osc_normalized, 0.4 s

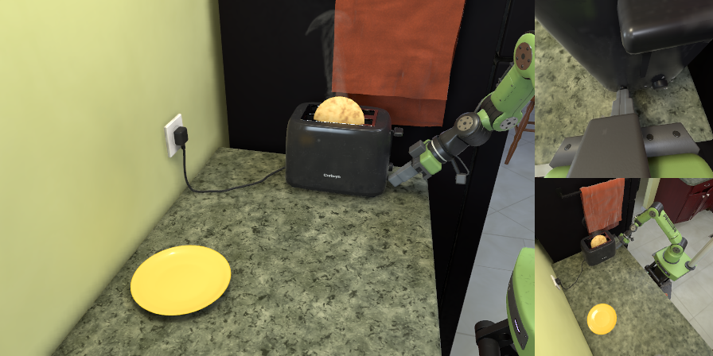R 372 -329 37, 70 1 -71, 1 -100 0, 0. Camera 382 751 678, 25 -82 -52, -96 -28 -3

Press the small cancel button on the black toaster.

[-0.267, -0.005, 0.161, 0.010, -0.003, -0.016, 0.68]
